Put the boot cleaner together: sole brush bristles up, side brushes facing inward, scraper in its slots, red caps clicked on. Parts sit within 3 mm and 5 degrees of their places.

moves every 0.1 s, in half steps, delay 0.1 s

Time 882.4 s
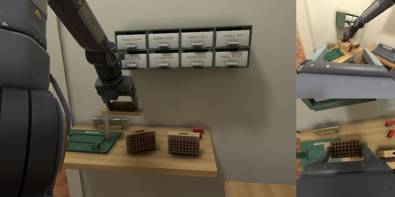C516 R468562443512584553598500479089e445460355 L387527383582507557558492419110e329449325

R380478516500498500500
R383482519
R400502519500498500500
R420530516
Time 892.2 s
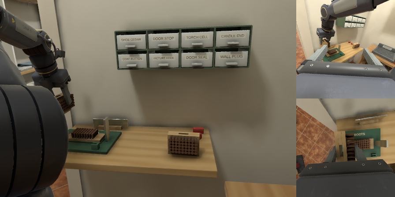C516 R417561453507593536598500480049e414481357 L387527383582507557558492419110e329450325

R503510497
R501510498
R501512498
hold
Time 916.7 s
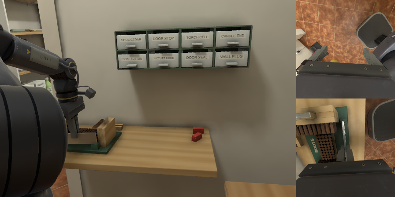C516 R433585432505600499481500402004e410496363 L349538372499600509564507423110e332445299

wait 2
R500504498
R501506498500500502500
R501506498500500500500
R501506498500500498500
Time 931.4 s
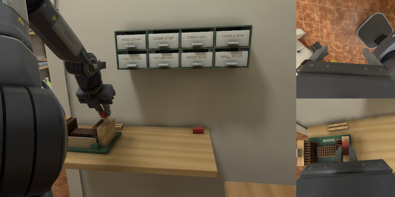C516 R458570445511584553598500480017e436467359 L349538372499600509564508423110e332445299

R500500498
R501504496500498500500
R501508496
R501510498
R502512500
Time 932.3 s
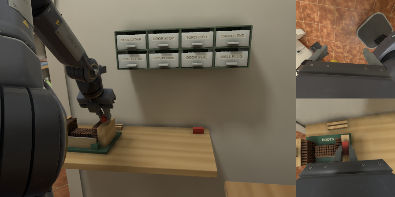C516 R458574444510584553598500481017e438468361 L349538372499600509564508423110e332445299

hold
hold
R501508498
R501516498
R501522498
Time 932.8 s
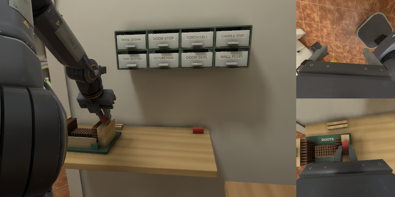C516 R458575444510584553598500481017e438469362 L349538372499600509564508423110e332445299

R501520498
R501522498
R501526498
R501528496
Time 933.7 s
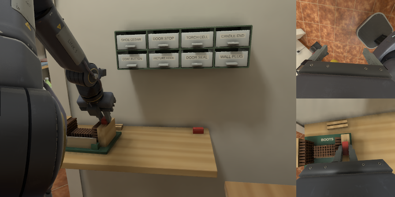C516 R457576444510583555598500481017e439469362 L349538371499600509564508423110e332445299

R501500498
R501496498
hold
R501494498
hold
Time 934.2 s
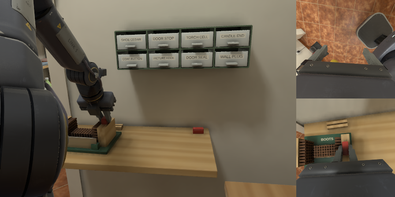C516 R457576444510584553598500481017e438469362 L349538372499600509564508423110e332445298

hold
R501498498
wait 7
R501498498500500500513
hold
hold
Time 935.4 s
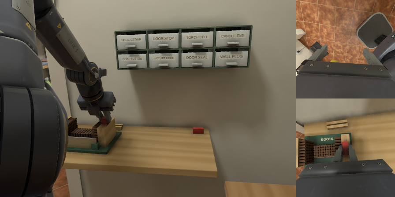C516 R457576444510584553598500481018e439469362 L349538372499600509564508423110e332445298

hold
R500496498
R500484498
R503470497
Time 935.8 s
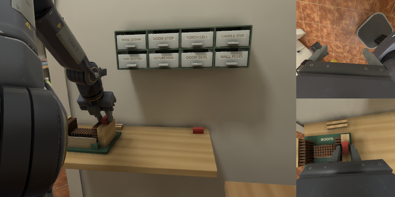C516 R457575444510584553598500481030e438468361 L349538372499600509564508423110e332445299

R508456498
R520452499500500500526
R550466502500498500500
R580490505502496500500
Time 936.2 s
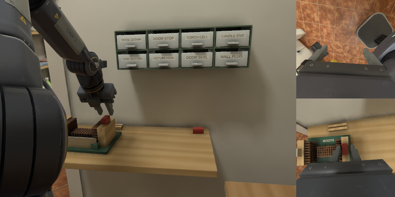C516 R459568444510584553598500481030e438465358 L349538372499600509564507423110e332445299

R605510508504496499500
R615522508504496501500
R619526507504494501500
R621526506504494499500
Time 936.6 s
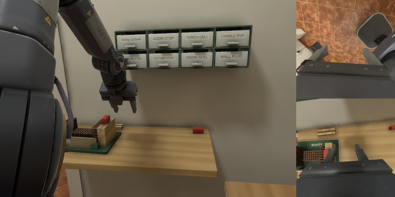C516 R482570446509583555599500484056e466464362 L349538372499600509564507423110e332445299

R622526508504494499500
R619528507504494501500
R621528506504494501500
R623528506506496499500
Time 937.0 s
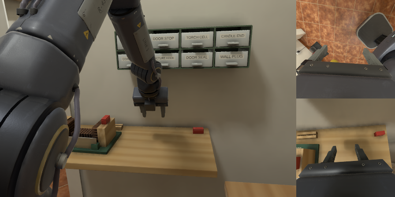C516 R507576448506581558599501489056e492472362 L349538372499600509564508423110e332445298

R621530506504496499500e589556494
R617530507504496499500e578562497
R606528510504496499500e564562498
R587526509504496499500e548558502
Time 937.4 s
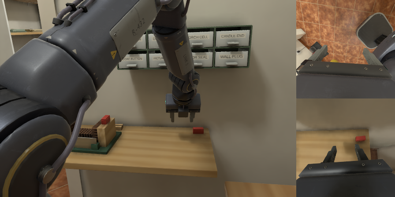C516 R532582450505580560600500492056e508484361 L349538372499600509564508423110e332445299

R558522510e531548507
R529516509
R510508506
hold
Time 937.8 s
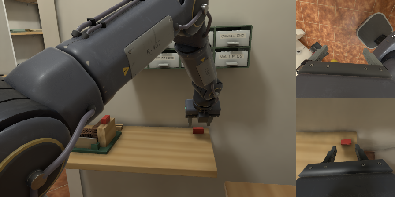C516 R542587453504579561600500494056e512491362 L349538372498600509564508423110e332445299

R500498498
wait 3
R498498499
hold
R497496497
R497496497
hold
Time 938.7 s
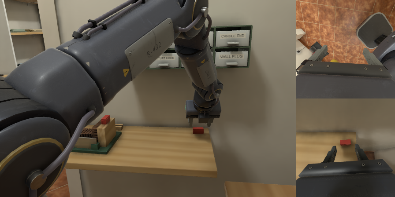C516 R542587453504579561600500494056e512491362 L349538372498600509564508423110e332445299

hold
R499504502
R498512509
R501526518
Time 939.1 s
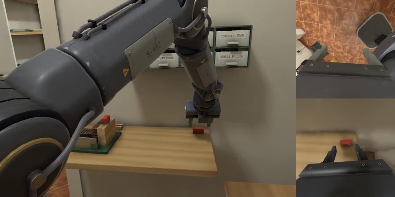C516 R542587453504579561600500494056e512491362 L349538372498600509564508423110e332445299

R501536529
R499540529500498502500
R500530523
R501514512
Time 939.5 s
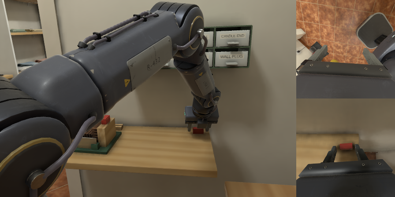C516 R542596459503579561600501495056e512502367 L349538372498600509564508423110e332445299

hold
hold
R500498498501500498469
R500498498
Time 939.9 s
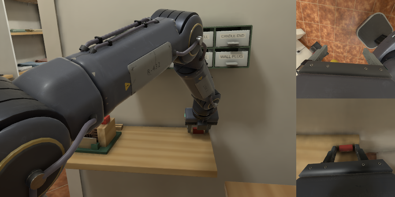C516 R542596460503579562600500495056e512503368 L349538372498600509564508423110e332445299

R500498498500500500500
hold
hold
hold
R498488490
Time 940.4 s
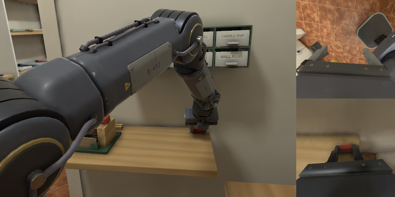C516 R543596460503579561600500495039e512503368 L349538372498600509564508423110e332445299

R496476483
R484456469
R465444459
R434436459500492500500
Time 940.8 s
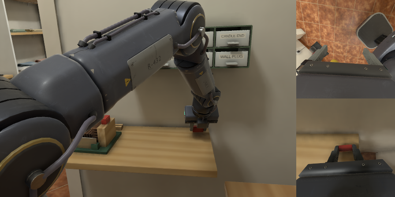C516 R540591456503579562600500494039e512493363 L349538372498600509564508423110e332445299

R408440463500482500500
R392446472500472500500
R387456477498468500500
R382458480498464500500
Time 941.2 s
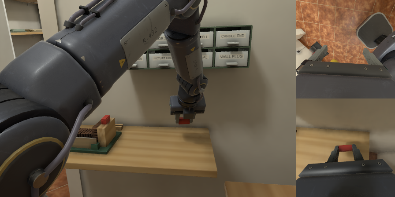C516 R522579449495579562600500508039e509478356 L349538372498600509564508423110e332445299

R384460482500462500500
R382462480500460502500
R382466480500460502500e478474493
R380472481500458500500
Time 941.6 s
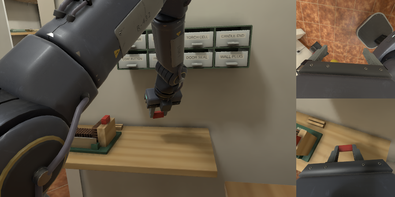C516 R501572446481579559595500531039e506473354 L349538372498600509564508423110e332445299

R382476480500458500500
R382482480500456500500
R384484482500456500500
R380486483500456500500
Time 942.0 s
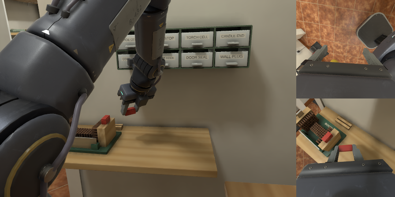C516 R473567442462579549579500562039e500469354 L349538372498600509564508423110e332445299

R381486487500456500500
R383486495500458500500
R384484507500460502500
R383484519499460502500
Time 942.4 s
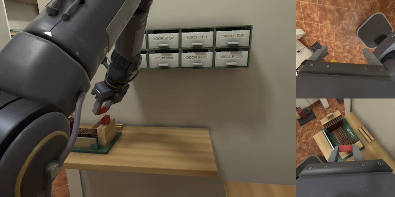C516 R448564440449579535556500583039e494471361 L349538372498600509564508423110e332445299

R386484529500462500500
R390488538500464500500
R397496543500468500500
R417514538500474502500
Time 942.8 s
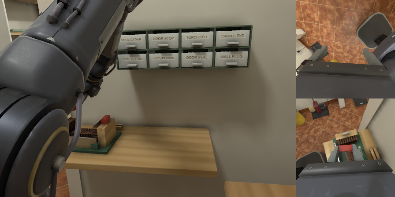C516 R425562447442579519532501595039e481480372 L349538372498600509564508423110e332445299

R435530529502480501500
R465536515502488501500
R487528505
R500514500
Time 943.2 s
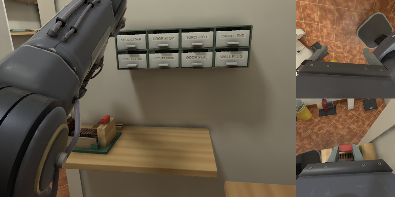C516 R414567452439579512520500598039e475489378 L349538372499600509564508423110e332445298

R501504498500500500500
hold
hold
hold
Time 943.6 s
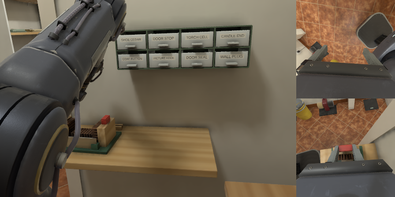C516 R413569452439579512519500598039e475490379 L349538372499600509564508423110e332445298

hold
R502498500
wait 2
R501498498
hold
R501498498
R501500498
R501504498
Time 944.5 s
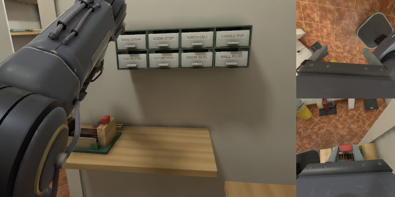C516 R414569453439579512519500598039e475490379 L349538372499600509564508423110e332445299

R501508496
R499510496
R500512498
R502514500
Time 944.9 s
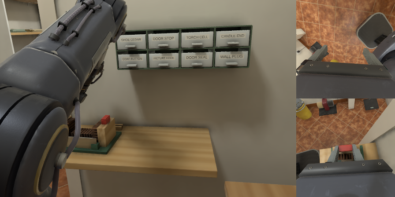C516 R413572452439579512519500598039e475492379 L349538372499600509564508423110e332445299

R501512498
R501506498
hold
hold
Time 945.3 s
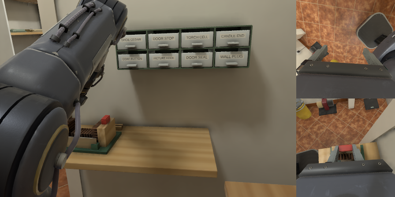C516 R414574452439579512519500598039e475493380 L349538372499600509564508423110e332445299

hold
R500508498
R500518498
R501522498
R501518498
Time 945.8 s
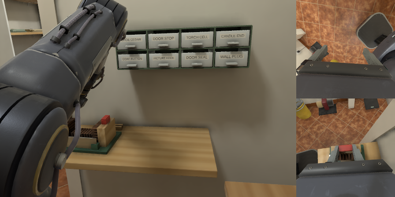C516 R413575453439578512519500598039e475494380 L349538372499600509564508423110e332445299

R501524498
R501526498
R501526498
hold
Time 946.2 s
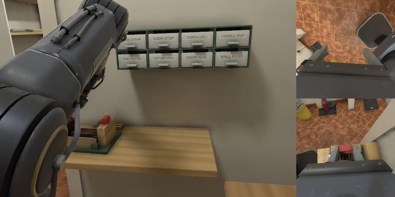C516 R414576452438578512520500598039e475495381 L349538371499600509564508423110e332445299

R501526498499500496500
hold
R501524498
R501516498
R501506498e488496501
R501500498
R501496498
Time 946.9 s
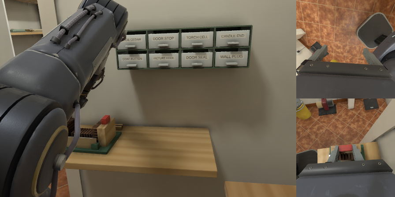C516 R414576452439579512519500598039e474493380 L349539372499600509564508423110e332445299

hold
hold
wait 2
R501494498500500500513
hold
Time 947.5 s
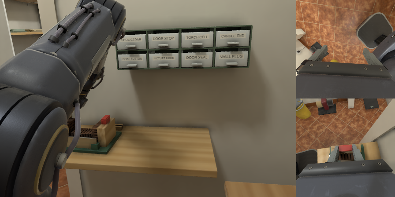C516 R414576452439579512520500598039e474493380 L349538372499600509564508423110e332445298

hold
hold
hold
hold
R503496497
